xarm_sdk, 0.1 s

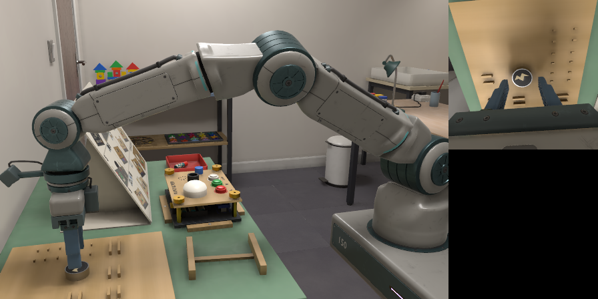R 724 -10 51, 0 0 -100, 0 -100 0, 52. Base. Camera 640 666 423, -25 -93 -29, -97 26 0
arm.set_servo_cartesian([723.9, -9.9, 50.9, 179.8, -0.1, -0.2])
arm.set_gripper_position(399)
base.move(0.0, 0.0, 0.0)

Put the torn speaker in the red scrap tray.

arm.set_servo_cartesian([723.8, -9.9, 48.5, 179.8, -0.2, -0.2])
